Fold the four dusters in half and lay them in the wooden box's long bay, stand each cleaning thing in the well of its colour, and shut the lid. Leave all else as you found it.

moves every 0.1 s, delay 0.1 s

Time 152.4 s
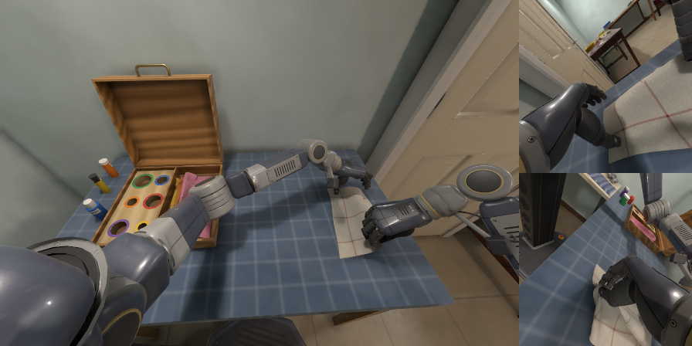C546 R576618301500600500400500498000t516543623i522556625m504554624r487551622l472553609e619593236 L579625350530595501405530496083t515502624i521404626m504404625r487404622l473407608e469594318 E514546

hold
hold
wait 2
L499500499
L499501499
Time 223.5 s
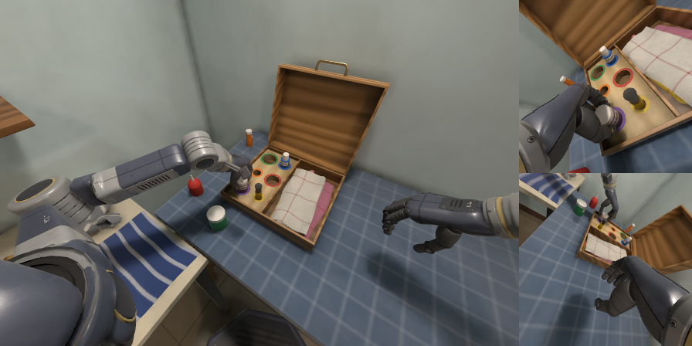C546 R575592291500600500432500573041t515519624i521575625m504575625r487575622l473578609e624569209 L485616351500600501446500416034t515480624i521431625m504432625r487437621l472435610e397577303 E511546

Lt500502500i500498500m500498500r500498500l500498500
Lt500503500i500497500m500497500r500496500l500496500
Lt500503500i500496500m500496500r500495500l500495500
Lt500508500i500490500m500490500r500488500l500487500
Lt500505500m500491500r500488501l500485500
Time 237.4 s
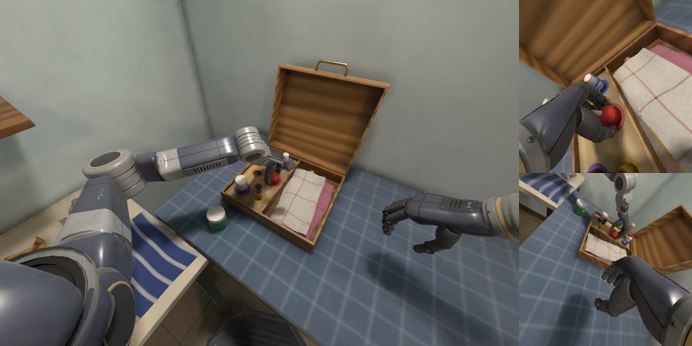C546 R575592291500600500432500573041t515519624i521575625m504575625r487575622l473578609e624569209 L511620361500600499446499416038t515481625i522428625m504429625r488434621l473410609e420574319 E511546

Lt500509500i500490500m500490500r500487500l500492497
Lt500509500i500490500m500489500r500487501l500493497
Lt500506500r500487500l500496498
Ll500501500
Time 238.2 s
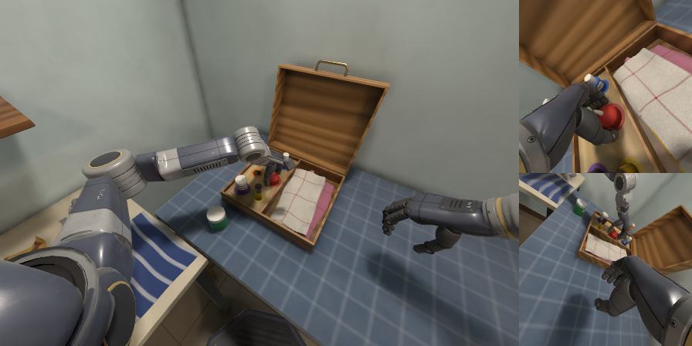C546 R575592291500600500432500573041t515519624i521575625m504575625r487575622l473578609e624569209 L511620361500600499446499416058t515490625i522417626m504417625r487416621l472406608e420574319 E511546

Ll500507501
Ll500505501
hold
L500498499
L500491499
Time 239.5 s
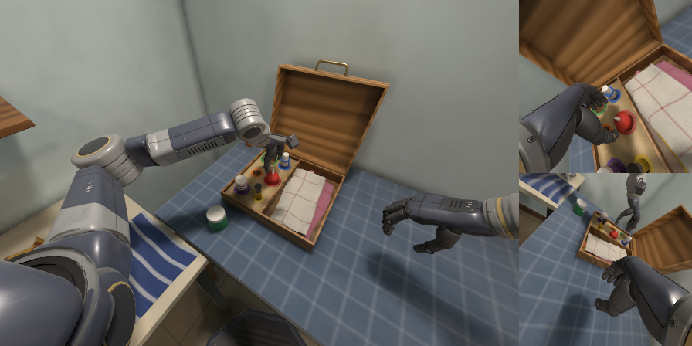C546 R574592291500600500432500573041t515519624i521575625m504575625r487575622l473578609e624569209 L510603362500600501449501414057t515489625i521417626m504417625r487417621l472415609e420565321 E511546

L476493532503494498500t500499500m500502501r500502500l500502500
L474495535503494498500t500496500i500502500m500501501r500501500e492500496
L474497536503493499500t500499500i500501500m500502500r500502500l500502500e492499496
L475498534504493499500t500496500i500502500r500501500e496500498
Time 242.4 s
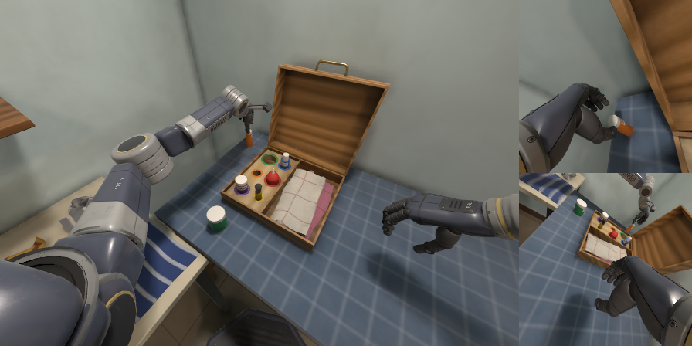C546 R575592291500600500432500573041t515519624i521575625m504575625r487575622l473578609e624569208 L488607424502598520488520403046t515483624i521422626m504423625r488422622l472420610e436567325 E511546

L500510499497500500500
L499513499497500500500
L499514499497500500500
L499513499497500500500
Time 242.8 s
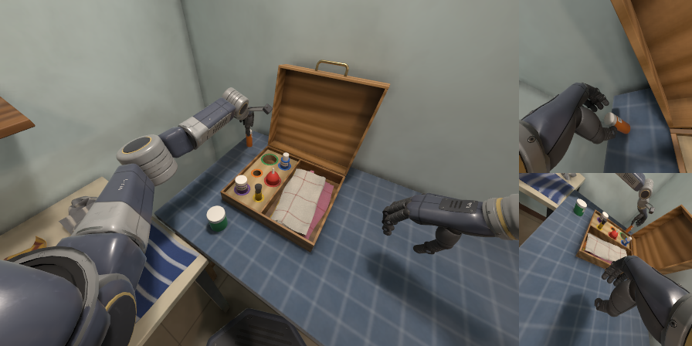C546 R575592291500600500432500573041t515519624i521575625m504575625r487575622l473578609e624569208 L488612424502599516488516402046t515483624i521422626m504423625r488422622l472420610e438569325 E511546

L499510499497500500500
L499508498498500500500
L499504498499500500500
hold
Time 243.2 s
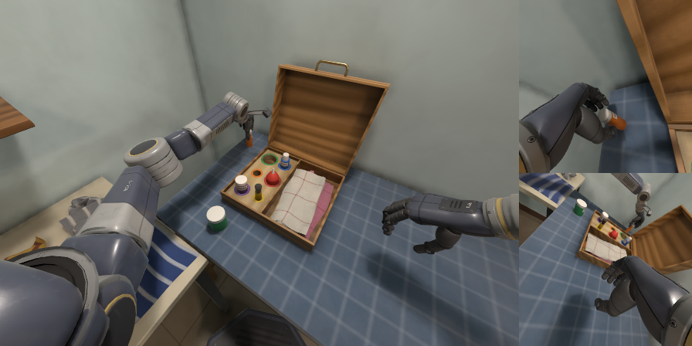C546 R575592291500600500432500573041t515519624i521575625m504575625r487575622l473578609e624569208 L488617423502599512488512401046t515483624i521422626m504423625r488422622l472420610e440571325 E511546

hold
Lt500496500i500505500m500504500r500504500l500503500
Lt500495500m500505500r500505500l500504500
Li500506500m500505500r500505500
Lt500496500i500506500m500505500r500505500l500504500
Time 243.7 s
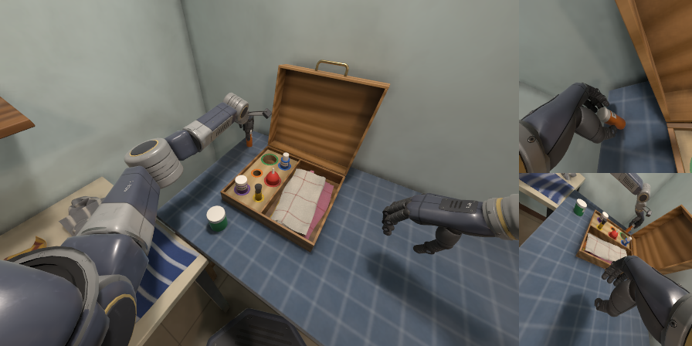C546 R575592291500600500432500573041t515519624i521575625m504575625r487575622l473578609e624569208 L488617423502599512488512401040t515481624i521426626m504426625r488425622l472422610e440571325 E511546

Lt500496500i500506500m500505500r500505500l500504500
Lt500496500i500506500m500505500r500505500l500504500
Lt500496500i500506500m500505500r500505500l500505500
Lt500496500i500506500m500505500r500505500l501505500
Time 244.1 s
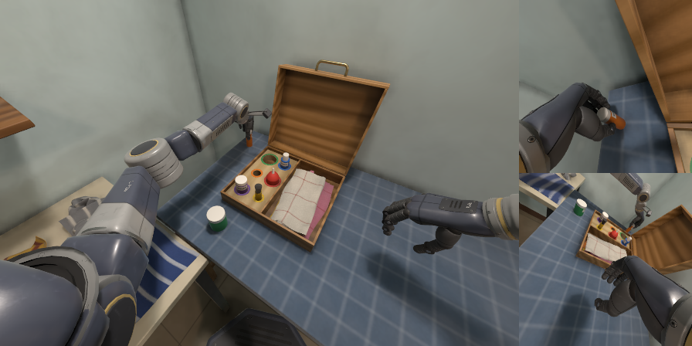C546 R575592291500600500432500573041t515519624i521575625m504575625r487575622l473578609e624569208 L488616423502599512488512401028t515476624i521433626m504432625r488431622l472427610e440571325 E511546

Lt500495500i500506500m500505500r500505500l501505500
Lt499500500i500501500m500505500r500505500l500505500
L499500499t500498499i500503499m501500500r500506500l500507500
Lt500491498i500506498m500500499r500506500l500508500
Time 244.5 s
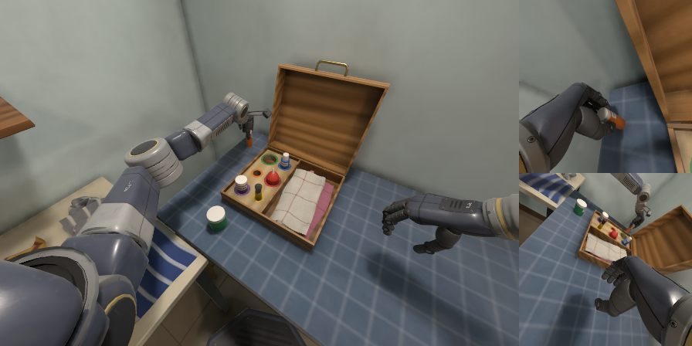C546 R575592291500600500432500573041t515519624i521575625m504575625r487575622l473578609e624569208 L488616423502599512488512401023t515475625i521437626m504437626r488438622l472434610e440571325 E511546

Lt501485497i500508498m500501499
Lt501487497i500507498
Li500508498m500503499
hold
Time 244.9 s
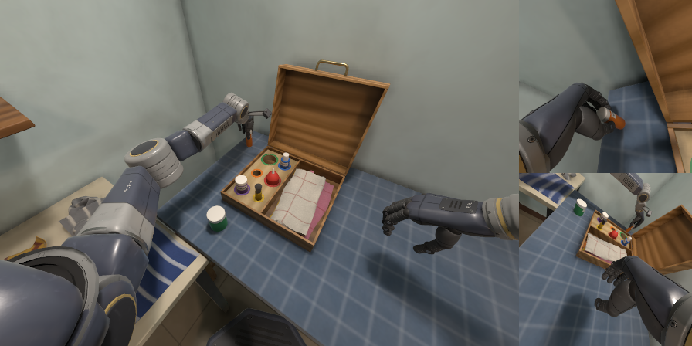C546 R575592291500600500432500573041t515519624i521575625m504575625r487575622l473578609e624569208 L488617423502599512488512401021t515473625i521437626m504436625r488443622l472441610e440571325 E511546

Li499509497m500504498
hold
Lt502488497
Lt502487497m501503499
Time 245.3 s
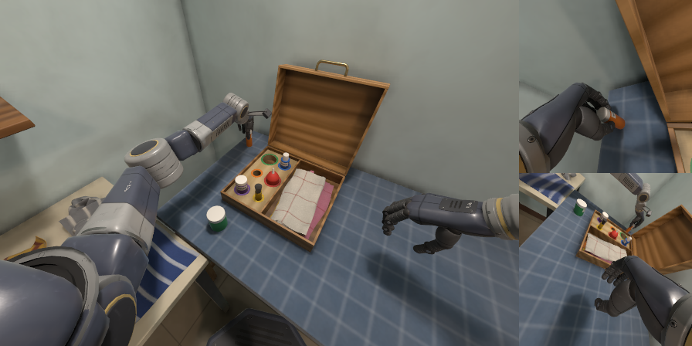C546 R575592291500600500432500573041t515519624i521575625m504575625r487575622l473578609e624569208 L488617423502599512488512401021t515473624i521437626m503437625r488443622l473441610e440571325 E511546

hold
hold
L499492499t502486496
L498484498i499509497
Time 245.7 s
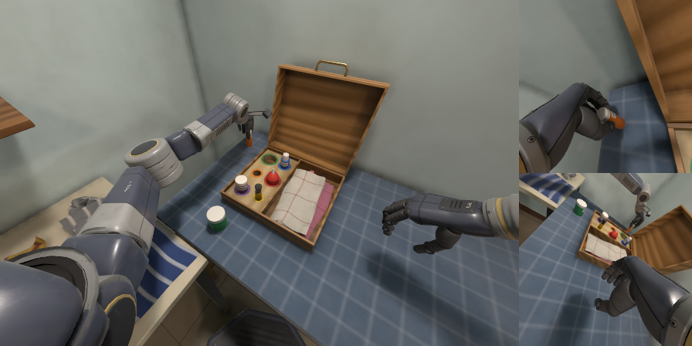C546 R575592291500600500432500573041t515519624i521575625m504575625r487575622l473578609e624569208 L488616423502599512488512401021t515473624i521437626m504437625r488443622l473441610e440571325 E511546

L497478495m500504499
L497475491i500510497e490486500
L496475487499502500500t502486497e487487499
L495478481499503500500
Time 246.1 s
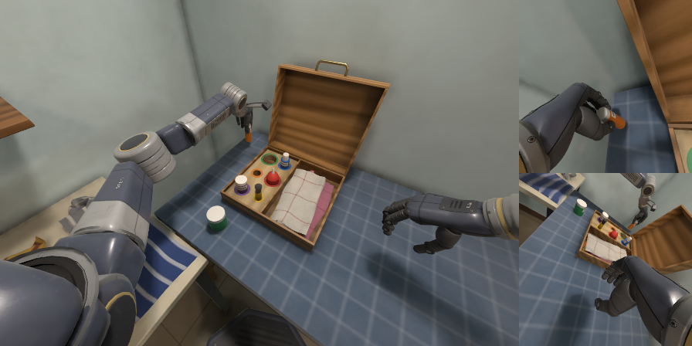C546 R574592291500600500432500573041t515519624i521575625m504575625r487575622l473578609e624569208 L487607421502599512487512402021t515473624i521437626m504437625r488443622l473441610e437566325 E511546

L495482474500504500500
L494485469500504500500
L495488466500504500500
L497492466500504499500e474500490
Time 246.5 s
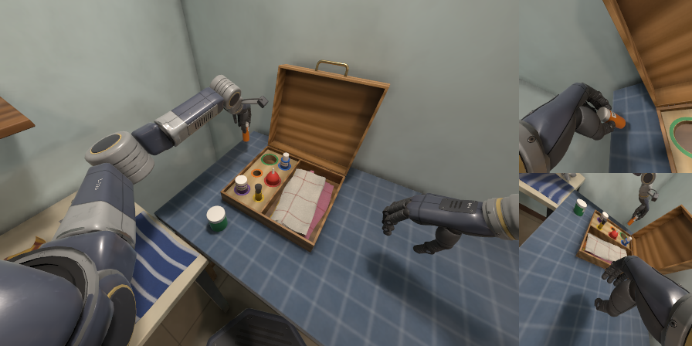C546 R575592291500600500432500573041t515519624i521575625m504575625r487575622l473578609e624569208 L485599408502599512481512403021t516473625i522437626m504437625r488443622l473441610e423565322 E511546

L500496467499504499500e479500491
L503498468499505500500e485501493
L508498468499505500500e488500494
L511499467499505500500
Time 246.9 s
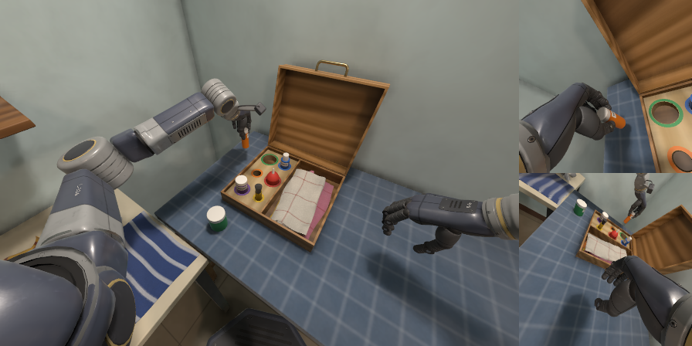C546 R575592291500600500432500573041t515519624i521575625m504575625r487575622l473578609e624569209 L486598396503599512475512404021t516473625i522437626m504437625r488443622l473441610e416565318 E511546

L513499467500505500500
L514499468500504500500
L514499470499504500500
L513501472499505500500
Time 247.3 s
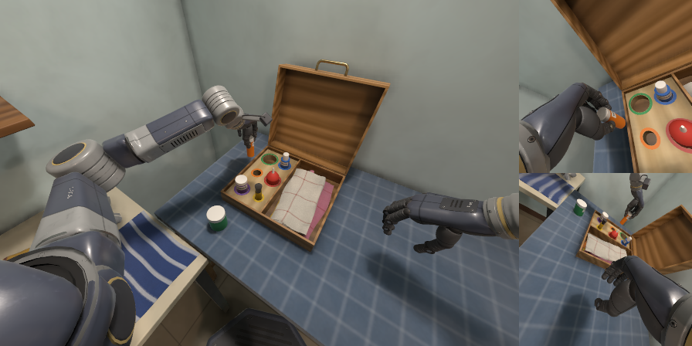C546 R575592291500600500432500573041t515519624i521575625m504575625r487575622l473578609e624568209 L493597380504599511468512406021t516473625i522437626m504437625r488443622l473441610e412566316 E511546

L511507476500504500500e497503498
L508513480500503500500e498505498
L506515484e497506498
L504513489500502500500e500508499
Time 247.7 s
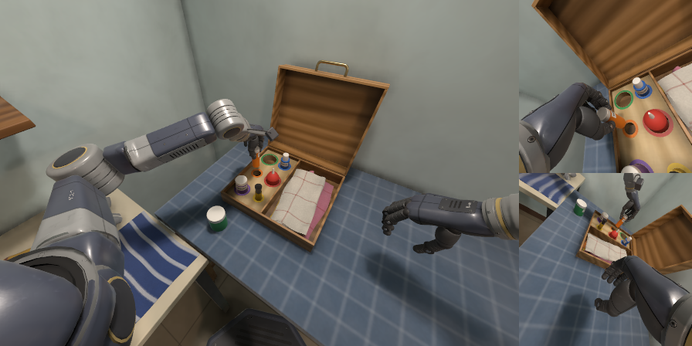C546 R575592291500600500432500573041t515519624i521575625m504575625r487575622l473578609e624569209 L497602372505599511464512408021t516473625i522437626m504437625r488443622l473441610e411568316 E511546

L502507494e499505499
hold
hold
L499499499
L498500498
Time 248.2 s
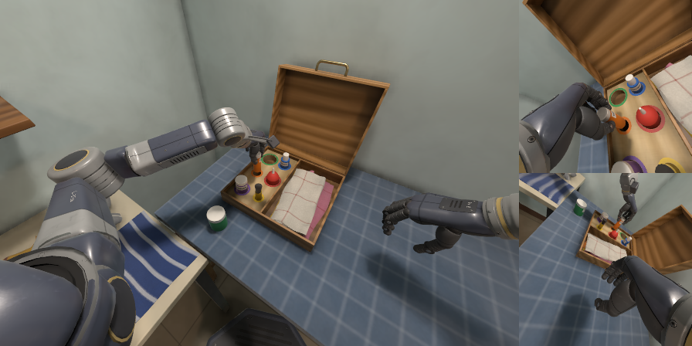C546 R575592291500600500432500573041t515519624i521575625m504575625r487575622l473578609e624569209 L498604370505599511462512408021t516473625i522437626m504437625r488443622l473441610e411569315 E511546

L498502497
L499503498
L499504499
L499505499
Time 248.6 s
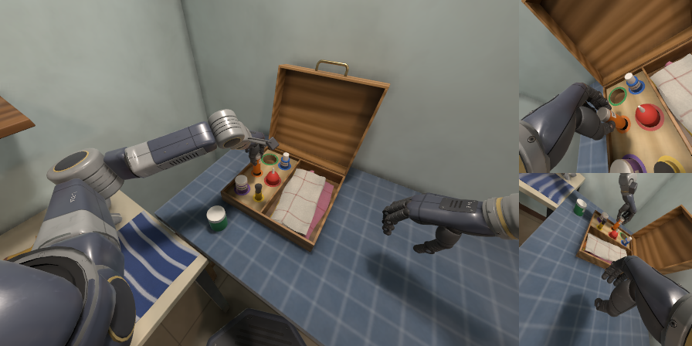C546 R575592291500600500432500573041t515519624i521575625m504575625r487575622l473578609e624569209 L497606369505599511462512408021t516473625i522437626m504437625r488443622l473441610e410570315 E511546

L500505499
L500505499t503485496i498511497
L499505499
L499504499
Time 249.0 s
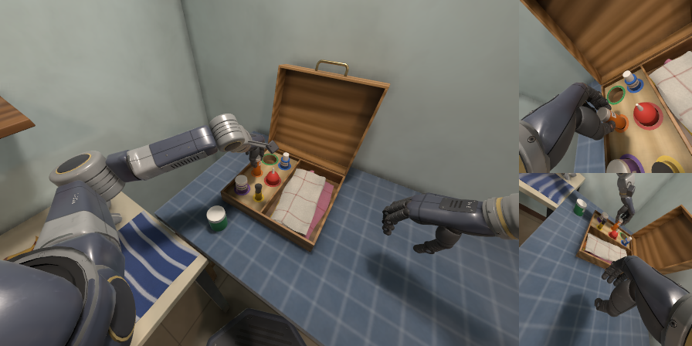C546 R575592291500600500432500573041t515519624i521575625m504575625r487575622l473578609e624569209 L497608369505599511462512408021t517473625i521437626m504437625r488443622l473441610e410572315 E511546

L499504499
L500505499
L499505499
L499505499t500485496i500511497
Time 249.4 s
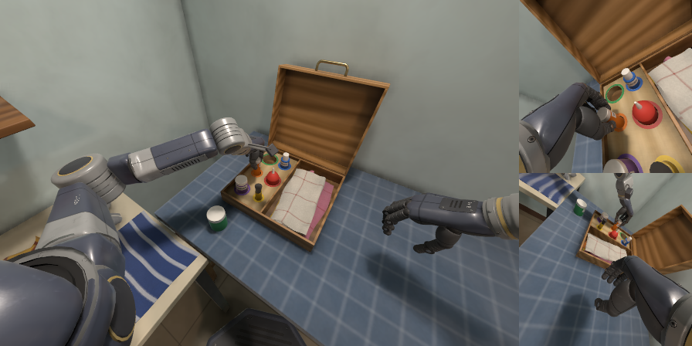C546 R575592291500600500432500573041t515519624i521575625m504575625r487575622l473578609e624569209 L497610369505599511462512408021t517473625i520437626m504437625r488443622l473441610e410573314 E511546

L499504499
L500504500
L500505500
L500505499
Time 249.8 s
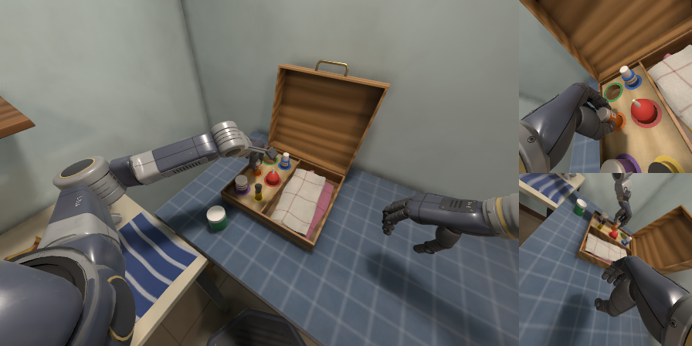C546 R575592291500600500432500573041t515519624i521575625m504575625r487575622l473578609e624569209 L497613369505599511462512408021t516473625i521437626m504437625r488443622l473441610e410574314 E511546

L499505499
L499504499
L499504499
hold
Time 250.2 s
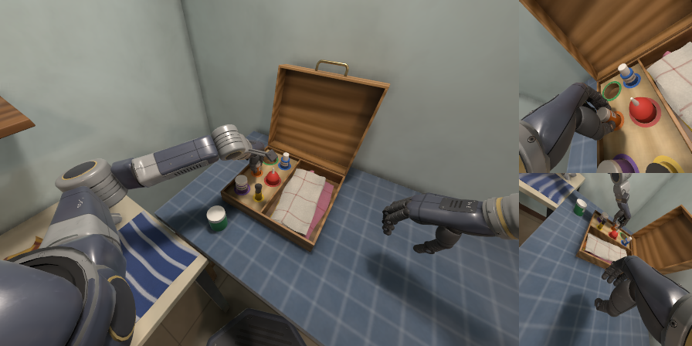C546 R575592291500600500432500573041t515519624i521575625m504575625r487575622l473578609e624569209 L497615370505599511462512408021t516473624i521437626m504437625r488443622l473441610e410576314 E511546

L499499499
hold
hold
hold
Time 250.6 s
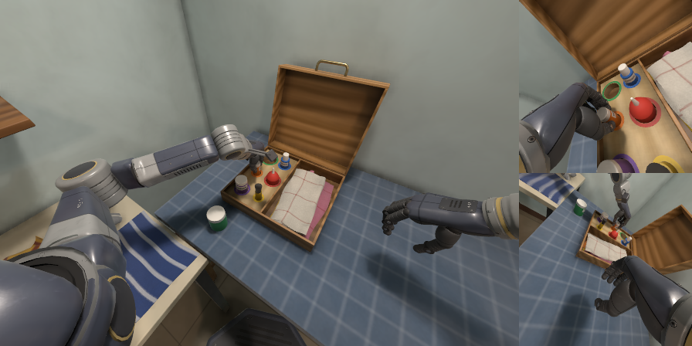C546 R575592291500600500432500573041t515519624i521575625m504575625r487575622l473578609e624569209 L497614369505599511462512408021t516473624i521437626m504437625r488443622l473441610e410576314 E511546

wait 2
Lt501488497i499509497
Lt500495499i500504499m500502499
Lt500501500i500499500m500499500
Lt500502500i500498500m500498500r500498500l500498500
Lt500503500i500497500m500497500r500496500l500496500
Lt500504500i500496500m500496500r500495500l500495500
Lt500509500i500488499m500490500r500484500l500489500
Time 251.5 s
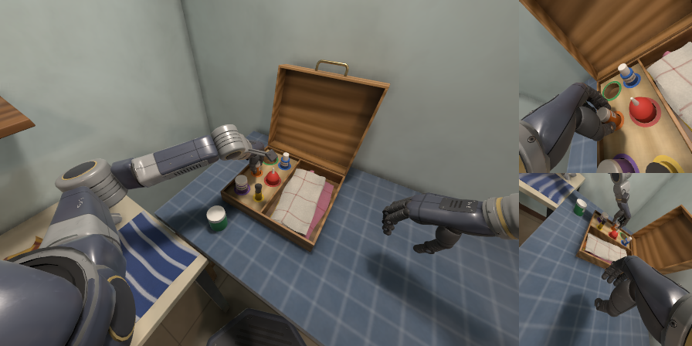C546 R575592291500600500432500573041t515519624i521575625m504575625r487575622l473578609e624569209 L497614369505599511462512408026t516475625i521435626m504435625r488441622l472439610e410576314 E511546

Lt500507500m500490500r500487500l499484500
Li500493499m500493500r500489500l500486500
Lt499501500r500494500
hold
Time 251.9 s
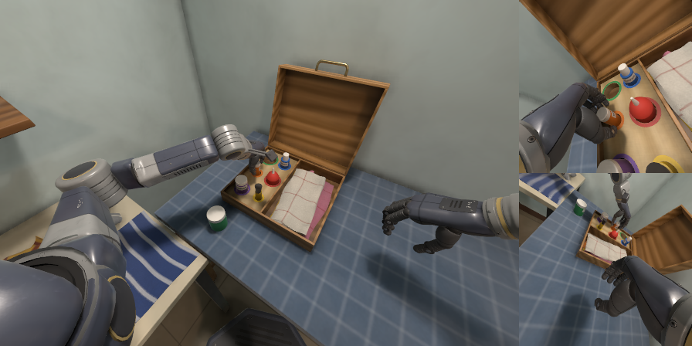C546 R575592291500600500432500573041t515519624i521575625m504575625r487575622l473578609e624569209 L497614369505599511462512408044t516483625i521424625m504424625r488427622l472424610e410576314 E511546

hold
hold
hold
L500491499
L500481499
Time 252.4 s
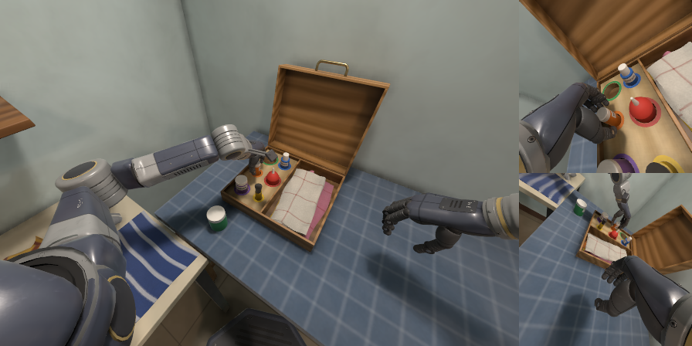C546 R575592291500600500432500573041t515519624i521575625m504575625r487575622l473578609e624569209 L497614369505599511462512408044t515483625i521423625m504424625r488423622l472421610e410575314 E511546

L499473499
L499471498500501500500t500501500i500499500m500498500r500499500l500499500
L498478497499505500500
L495487494498510501500t500503500i500497500m500497500r500497500l500497500e494491497
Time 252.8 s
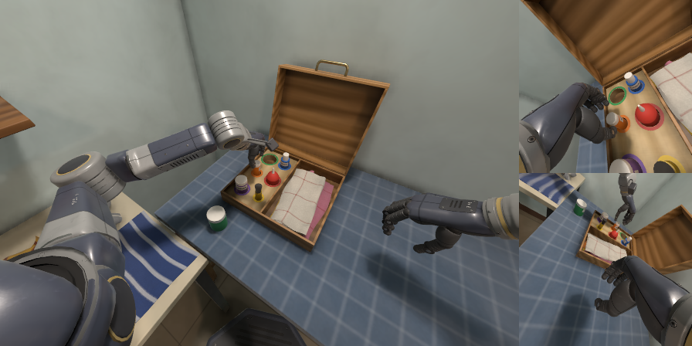C546 R575592291500600500432500573041t515519624i521575625m504575625r487575622l473578609e624569209 L497604369505599511462512408045t515483625i521423625m504423625r488423622l472421610e410571315 E511546

L490492488497513502500e486492492
L486493482497514502500t500504500i500496500m500497500r500496500l500496499
L483494477497515502500
L481495473497515502500t500503500i500497500m500497500r500497500l500497500
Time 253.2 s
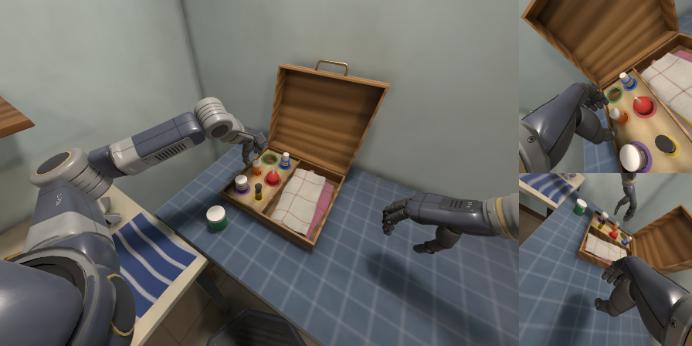C546 R575592291500600500432500573041t515519624i521575625m504575625r487575622l473578609e624569209 L493600364504600506446507416051t515486625i521420625m504420625r488420622l472418610e405568312 E511546

L480497471497515502500t500503500i500498500m500497500r500497500l500498500
L480498471497514502500t500503500i500497500m500497500r500497500l500497500
L481499472498514502500t500503500i500497500m500497500r500497500e481503480
L482499471498515501500t500503500i500496500m500497500r500497500l500497500
